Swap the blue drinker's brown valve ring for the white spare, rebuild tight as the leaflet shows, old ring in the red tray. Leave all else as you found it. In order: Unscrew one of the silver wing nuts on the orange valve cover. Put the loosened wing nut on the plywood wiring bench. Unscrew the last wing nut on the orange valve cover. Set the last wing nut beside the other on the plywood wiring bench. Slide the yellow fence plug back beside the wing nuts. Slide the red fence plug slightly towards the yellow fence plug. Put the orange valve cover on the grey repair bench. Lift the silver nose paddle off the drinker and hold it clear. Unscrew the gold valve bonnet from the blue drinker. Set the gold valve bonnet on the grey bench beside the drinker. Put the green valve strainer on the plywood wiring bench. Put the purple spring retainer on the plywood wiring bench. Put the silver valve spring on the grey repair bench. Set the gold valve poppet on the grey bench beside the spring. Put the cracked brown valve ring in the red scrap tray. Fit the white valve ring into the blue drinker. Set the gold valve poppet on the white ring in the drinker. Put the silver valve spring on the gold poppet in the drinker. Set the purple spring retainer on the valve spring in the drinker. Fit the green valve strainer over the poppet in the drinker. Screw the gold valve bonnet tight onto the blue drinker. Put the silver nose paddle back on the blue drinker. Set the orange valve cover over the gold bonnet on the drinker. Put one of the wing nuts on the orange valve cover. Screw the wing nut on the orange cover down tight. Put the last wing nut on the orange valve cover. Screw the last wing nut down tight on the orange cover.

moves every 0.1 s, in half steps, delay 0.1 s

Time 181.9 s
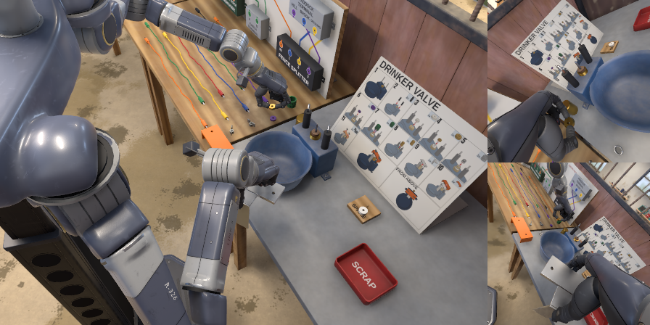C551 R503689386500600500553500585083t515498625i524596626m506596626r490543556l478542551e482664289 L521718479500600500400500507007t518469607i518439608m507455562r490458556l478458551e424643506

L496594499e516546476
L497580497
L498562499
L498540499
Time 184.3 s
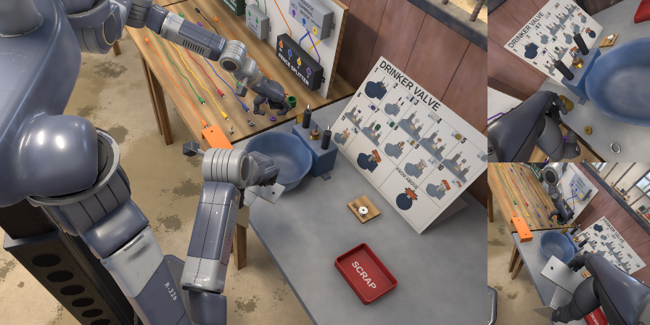C551 R503689386500600500553500585083t515498625i524596626m506596626r490543556l478542551e482663289 L521720480500600500400500506020t517478607i517429608m507456573r490460562l479461558e424644506

L531410469r500500502l500500501
L549428457500506500500r500500502
L563448447500510500500e579472490
L573468438500512500500e590484479
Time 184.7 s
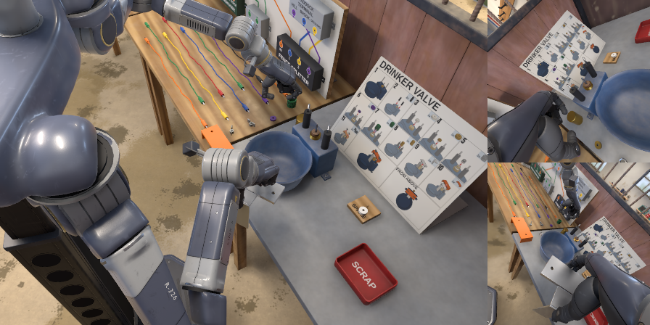C551 R503689386500600500553500585083t515498625i524596626m506596626r490543556l478542551e482663289 L528701474500600500400500509020t517478607i517429608m507457574r490460565l478461559e432635508

L577486435500512500500e591494469
L575498435500512500500e591502460
L571508440501510498500e581506457
L544542459501506498500
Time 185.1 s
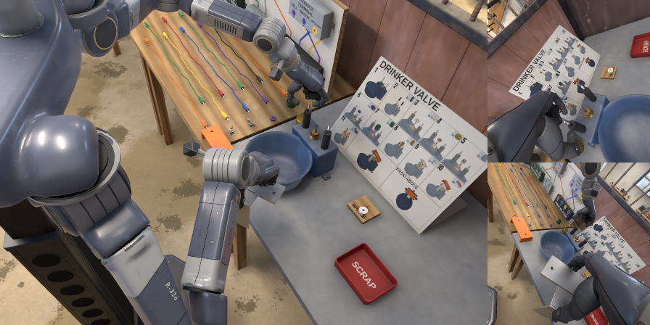C551 R504689386500600500553500585083t515498625i524596626m506596626r490543556l478542551e482663289 L545697460500600500402500518020t517478607i517429608m507457574r490460566l479461559e451633502

L518572481
L501574496
L496560500
L497540501e504520489
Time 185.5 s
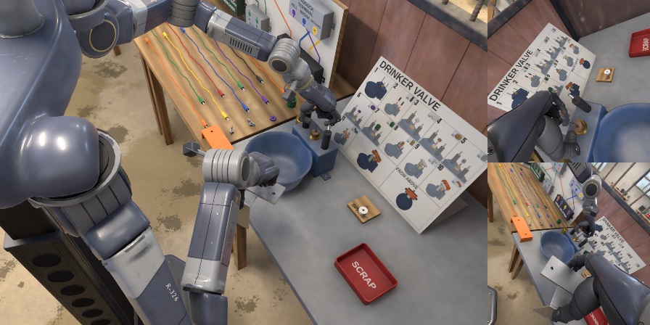C551 R503689385500600500553500585083t515498625i524596626m506596626r490543556l478542551e482664289 L552710455500600500402500520020t517478607i517429608m507457574r490460566l479461559e459640495

L498526499e505508493
L498518499
L498514499
L496508500
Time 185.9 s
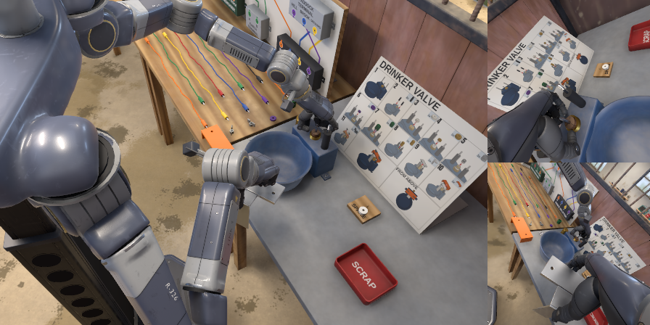C551 R503689385500600500553500585083t515498625i524596626m506596626r490543556l478542551e482664289 L552717455500600500402500520020t517478607i517429608m507457574r490460566l479461559e459643494

L496502500
hold
hold
Lt500495500i500505500
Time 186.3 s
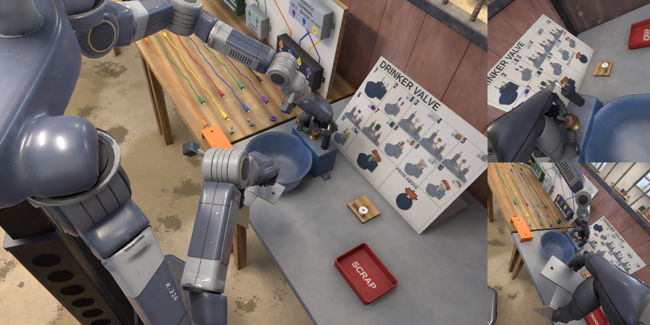C551 R503689385500600500553500585083t515498625i524596626m506596626r490543556l478542551e482664289 L552719455500600500402500520020t517478607i517429608m507457574r490460566l479461559e459644494

hold
Li500505500
Li500501500
Lt500499500i500499500
Lt501498500i500499500
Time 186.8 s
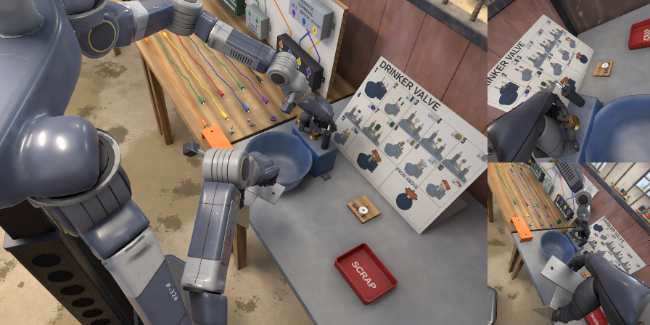C551 R503689385500600500553500585083t515498625i524596626m506596626r490543556l478542551e482664289 L552718455500600500402500520012t517473607i517433608m507457574r490460566l479461559e459644494

Lt501497500
Lt500497500
Lt500497500
Lt500501499i500501500
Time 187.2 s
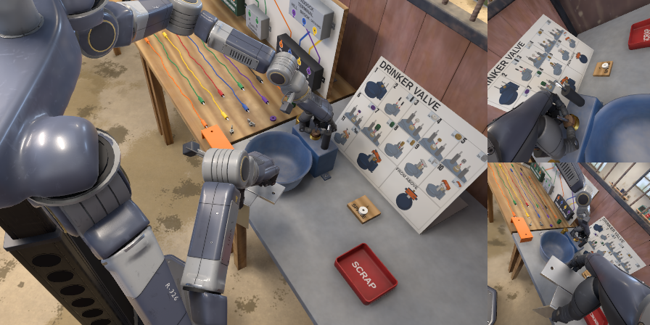C551 R503689385500600500553500585083t515498625i524596626m506596626r490543556l478542551e482664289 L552718455500600500402500520010t517470607i517432608m507457574r490460566l479461559e459644494

Lt500499498i500504499m500500499r500500499l500500499
Lt500496497i501506497m500500497r500500497l501500497
Lt500494497i501507497
Lt501494498m500500497r500500497
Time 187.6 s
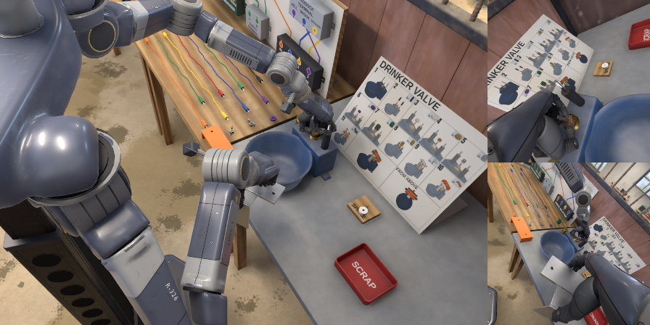C551 R503689385500600500553500585083t515498625i524596626m506596626r490543556l478542551e482664289 L552719455500600500402500520008t517470605i518435607m507457572r490460564l479461558e459644494

L498492499t501493498i501506499m500500497r500500497l501500497
L498480499m500500497
L498472499m500500497r500500497
L498470499t501493497i501507497m500500497r500500497l500500498
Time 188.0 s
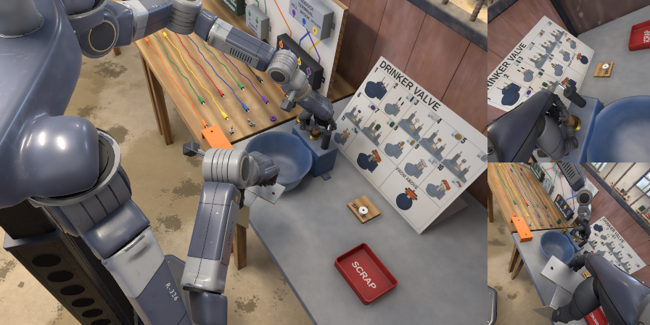C551 R503689386500600500553500585083t515498625i524596626m506596626r490543556l478542551e482664289 L552716455500600500402500520008t517469606i518435607m507457569r490460561l480461555e459643494

L498470499
L496472499m500500497r500499498l500499498
L498472499
L498468499e505480504
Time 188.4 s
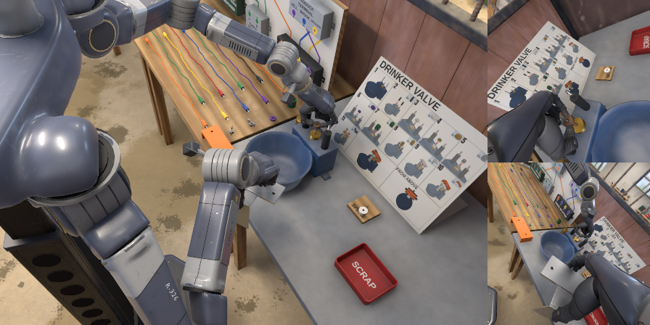C551 R503689385500600500553500585083t515498625i524596626m506596626r490543556l478542551e482664289 L552710455500600500402500520008t517469606i518436607m507457565r491460558l479460552e458640495

L498460499m500499498r499499499l500499499e504474506
L498450499e502474507
L496442499e502472507
L498436499m500499499r500498499l500499499e502468507
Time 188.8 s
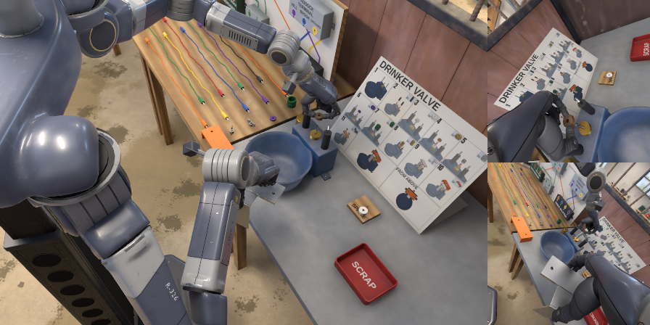C551 R503689385500600500553500585083t515498625i524596626m506596626r490543556l478542551e482664289 L552701455500600500402500520008t517469606i518436607m507456563r490459557l479459551e458635497

L499448497
L496476499
hold
L498500499
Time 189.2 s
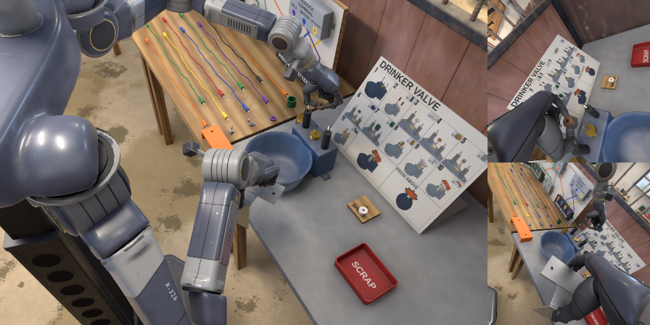C551 R503689385500600500553500585083t515498625i524596626m506596626r490543556l478542551e482663289 L552692455500600500402500520009t517469606i518436607m507455562r490457556l478458551e458630498

hold
hold
B500500499
B500500492
B500499480
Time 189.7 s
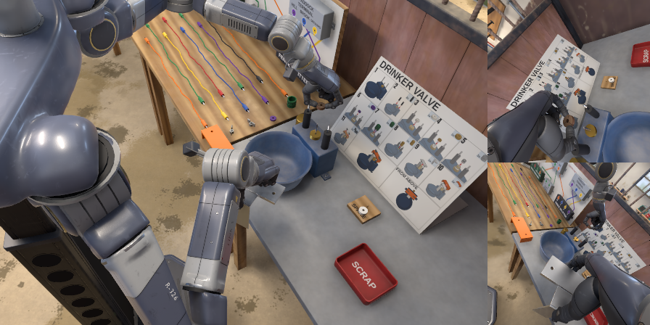C551 R503689385500600500553500585083t515498625i524596626m506596626r490543556l478542551e481663289 L552692455500600500402500520009t517469606i518436607m507455562r490457556l478458551e458630498

B500499465
B500499452
B500498441
B500497434
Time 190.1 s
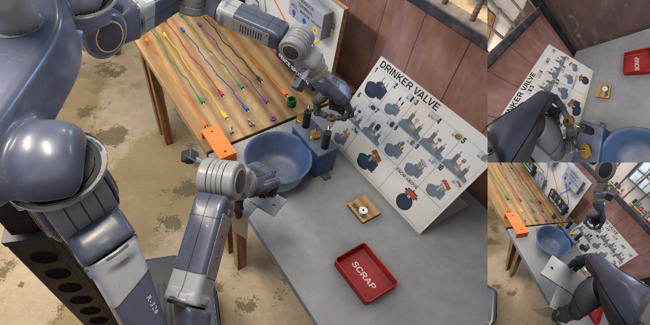C551 R503689376500600500561500579083t515498625i524596626m506596626r490543556l478542551e472663282 L559692440500600500405500530009t517469606i518436607m507455562r490457556l478458551e470630493

B500498430
B500498429
B500498430
Lt502492497i501507498 B500498435
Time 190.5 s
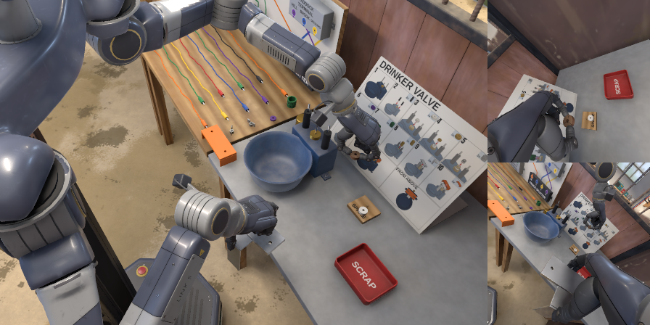C551 R501689355500600500576500565083t515498625i524596626m506596626r490543556l478542551e451663271 L568692407500600500413500549008t517469606i518436607m507455562r490457556l478458551e492630477

B500498443
B500498454
B500499466
B500500480
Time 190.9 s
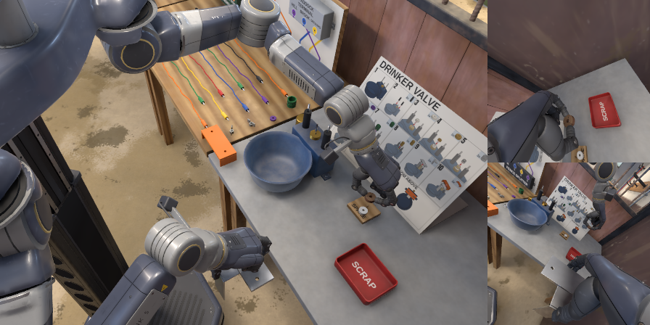C551 R495689339500600500586500550083t515498625i524596626m506596626r490543556l478542551e431663265 L570692378500600500423500564008t518469606i518436608m507455562r490457556l478458551e508630460

hold
hold
hold
hold
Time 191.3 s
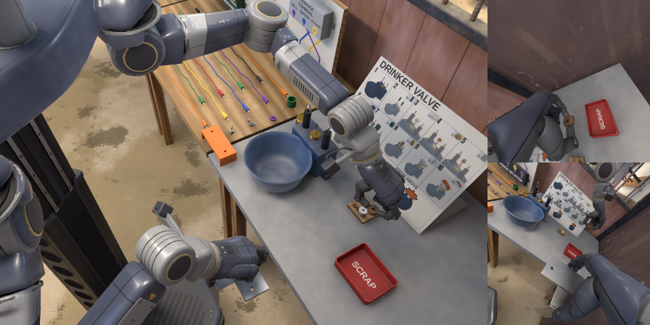C551 R494689336500600500588500547083t515498625i524596626m506596626r490543556l478542551e427663264 L570692372500600500425500567008t518469606i518436608m507455562r490457556l478458551e511630457

hold
L498524490500496500500
L499554482500494500500
L500572474500492500500
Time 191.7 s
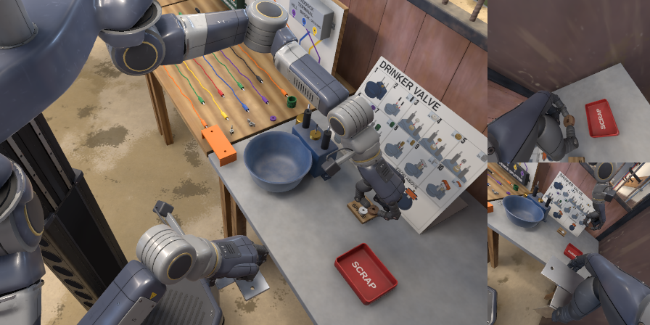C551 R494689336500600500588500547083t515498625i524596626m506596626r490543556l478542551e427663264 L571694372500600500424500566008t518469606i518436608m507455562r490457556l478458551e511632456

L502582471500490500500e507538456
L499586470500490498500e505538455
L499586470500490498500
L499584470500490500500
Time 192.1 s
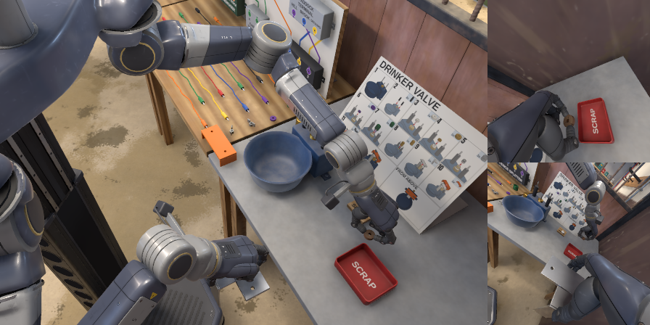C551 R494689336500600500588500547083t515498625i524596626m506596626r490543556l478542551e427663264 L571712365500600500420500560008t518469606i518436608m507455562r490457556l478458551e512640447

L500582472500490500500
L500574476500490498500
L501560480500492498500e495528452
L500532488e499512470
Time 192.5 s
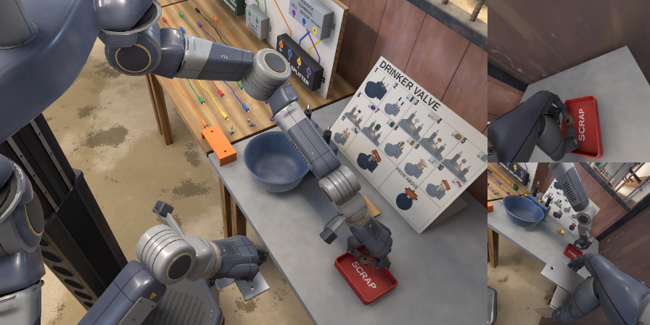C551 R494689336500600500588500547083t515498625i524596626m506596626r490543556l478542551e427663264 L572731359499600500416499554008t518469606i518436608m507455562r490457556l478458551e511651436

L498508498e500502490
hold
hold
hold
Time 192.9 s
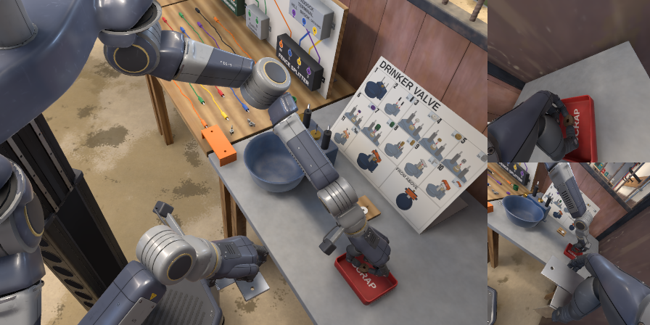C551 R494689336500600500588500547083t515498625i524596626m506596626r490543556l478542551e427663264 L572735357500600500415500553008t518469606i518436608m507455562r490457556l478458551e511652433

hold
L502520502500498500500
L505542503
L500544502
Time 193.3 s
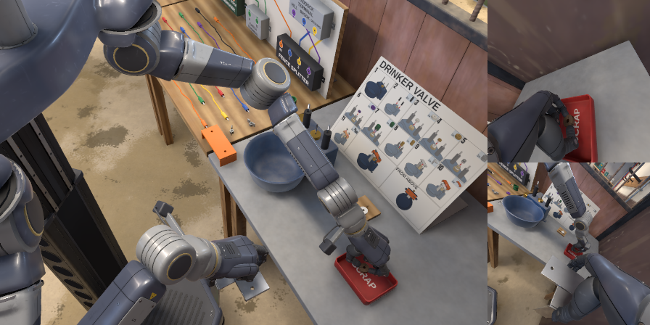C551 R494689336500600500588500547083t515498625i524596626m506596626r490543556l478542551e427663264 L572737358500600500415500552008t518469606i518436608m507455562r490457556l478458551e511653432

L498534500
L498524500
L498516502
hold
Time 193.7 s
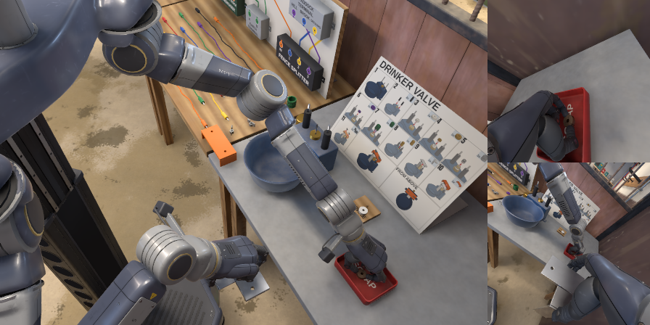C551 R494689336500600500588500547083t515498625i524596626m506596626r490543556l478542551e427663264 L573745358500600500415500552008t518469606i518436608m507455562r490457556l478458551e509657427

hold
L498498500
hold
Lt501494498i501505498
L496496501t500498499i500502499
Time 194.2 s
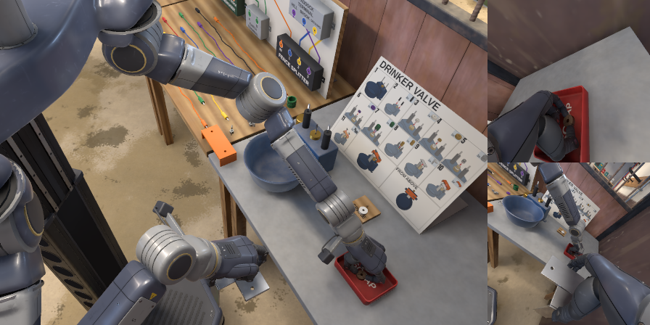C551 R494689336500600500588500547083t515498625i524596626m506596626r490543556l478542551e427663264 L573747358500600500415500552008t518469606i518436608m507455562r490457556l478458551e509657426

Lt500501500i500499500
L498496502t500502500i500498500
L498494502t500504500i500497500
L498480502t500505502i500496500
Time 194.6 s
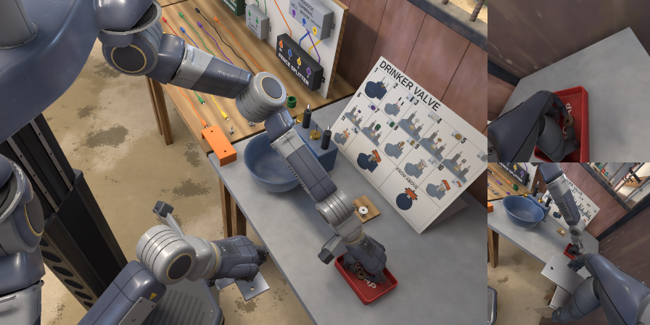C551 R494689336500600500588500547083t515498625i524596626m506596626r490543556l478542551e427663264 L573746358500600500415500552011t518471607i517434608m507455562r490457556l478458551e509657427

L499464504t499507501i499495500m500501505r500500503l500501504
L500450516t499505500m500502507r500501504l500501503e511476533
L503446536500498500500m500501508r500502507l501502506e509472547
L512462567500496500500m500500506r500501504l500500503e501480559
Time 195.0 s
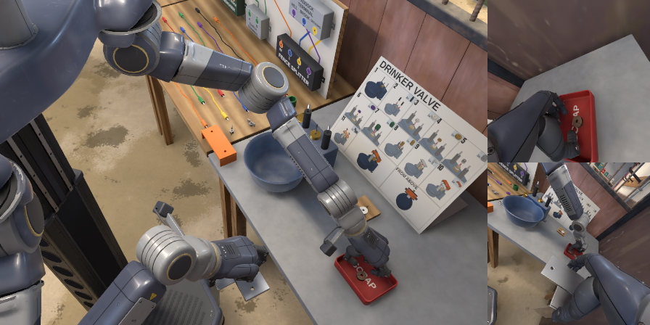C551 R494689336500600500588500547083t515498625i524596626m506596626r490543556l478542551e427663264 L573738360500600500414500552020t517478607i517429608m507457568r490458559l478459554e510654431

L518482590500494500500m500500505r500499503l500500503e492488564
L520492602r500500502l500500502e485492563
L520494602500496500500e483492559
L520494602500494500500e482492553
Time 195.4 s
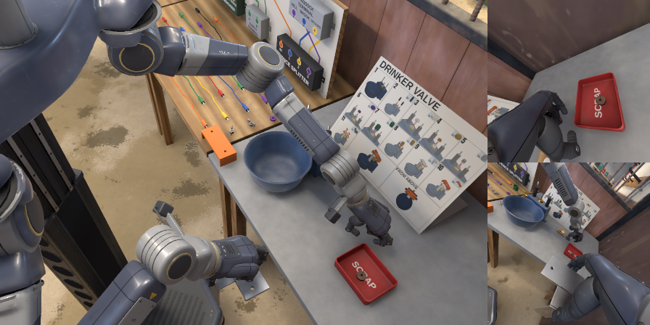C551 R494689336500600500588500547083t515498625i524596626m506596626r490543556l478542551e427663264 L578734380500600500413500549020t517478607i517428608m507457573r490458564l478460558e508651446

L519494598500494500500r500501502l500500501e483492547
L518494590500494500500e484492539
L513496575e486496528
L506496542500498500500l501501501
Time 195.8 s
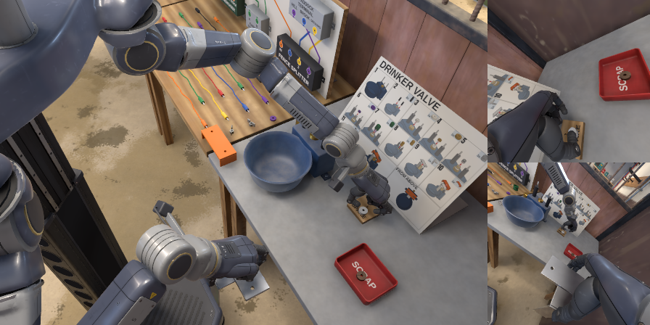C551 R494689336500600500588500547083t515498625i524596626m506596626r490543556l478542551e427663264 L582733400500600500411500545020t517478607i517428608m507457574r490460566l478460559e504649457

hold
L498498498
L498498498
hold
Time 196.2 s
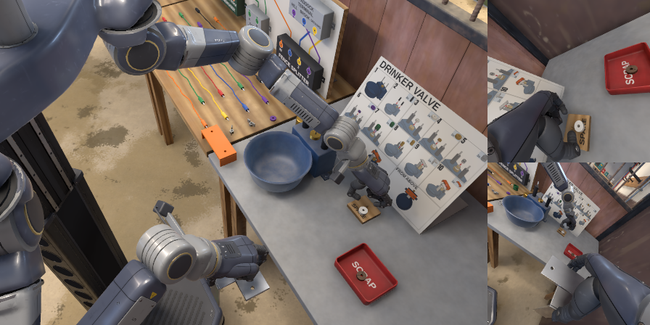C551 R494689336500600500588500547083t515498625i524596626m506596626r490543556l478542551e427663264 L583733404500600500410500544020t517478607i517428608m507457574r490460566l479461560e503649459

L498502500
L498524500
L496546501
L496548501
